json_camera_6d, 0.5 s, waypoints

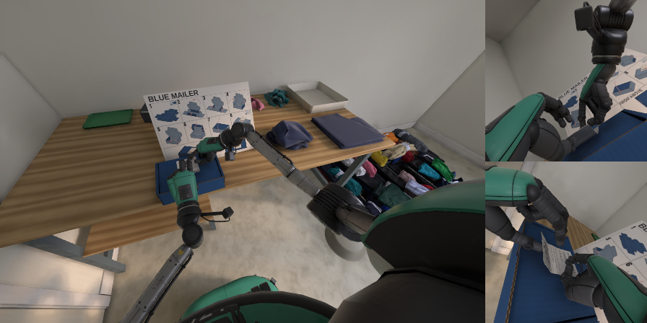R -147 9 640, -23 64 73, -96 -25 -9, 0, tips 33 78 94, 29 111 121, 5 40 64, -10 38 59, -22 38 55. L -186 33 555, -32 -30 90, 12 93 36, 23, tips 15 -28 124, 24 -66 125, 6 -66 125, -10 -41 59, -22 -41 54. Base. Head -20 42. Camera 1328, 3 -68 -74
{"right": {"position": [-0.147, 0.009, 0.640], "rotation": [-0.131, 0.726, -0.675, -0.963, -0.255, -0.086], "gripper": 0.000, "thumb": [0.033, 0.078, 0.094], "index": [0.029, 0.111, 0.121], "middle": [0.005, 0.040, 0.064], "ring": [-0.010, 0.038, 0.059], "little": [-0.022, 0.038, 0.055]}, "left": {"position": [-0.186, 0.033, 0.555], "rotation": [0.940, -0.224, 0.257, 0.123, 0.926, 0.357], "gripper": 0.023, "thumb": [0.015, -0.028, 0.124], "index": [0.024, -0.066, 0.125], "middle": [0.006, -0.066, 0.125], "ring": [-0.010, -0.041, 0.059], "little": [-0.022, -0.041, 0.054]}, "base": [0.000, 0.000, 0.000], "head": [-0.352, 0.742]}

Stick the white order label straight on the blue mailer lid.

{"right": {"position": [-0.147, 0.014, 0.644], "rotation": [-0.131, 0.726, -0.675, -0.969, -0.239, -0.068], "gripper": 0.000, "thumb": [0.033, 0.078, 0.094], "index": [0.028, 0.105, 0.124], "middle": [0.005, 0.040, 0.064], "ring": [-0.010, 0.038, 0.059], "little": [-0.022, 0.038, 0.055]}, "left": {"position": [-0.187, 0.029, 0.554], "rotation": [0.940, -0.225, 0.257, 0.124, 0.926, 0.356], "gripper": 0.039, "thumb": [0.015, -0.016, 0.124], "index": [0.024, -0.070, 0.125], "middle": [0.006, -0.069, 0.125], "ring": [-0.010, -0.040, 0.064], "little": [-0.022, -0.040, 0.058]}, "base": [0.000, 0.000, 0.000], "head": [-0.351, 0.741]}
